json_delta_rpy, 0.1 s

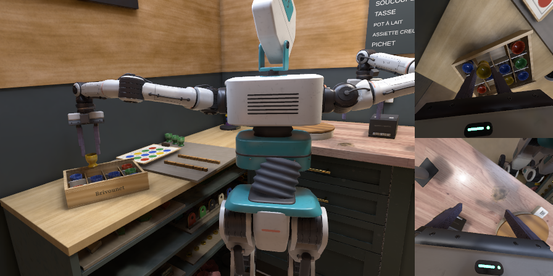R 337 -384 213, 0 0 -100, 0 100 0, 128. L -80 730 143, -15 -8 -98, 46 -89 0, 46. Base. Camera -1007 -13 457, 94 24 -25, 24 -97 -5

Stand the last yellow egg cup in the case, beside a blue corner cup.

{"left": {"position": {"x": -0.3, "y": 0.1, "z": -9.4}, "grip": 0.28}}
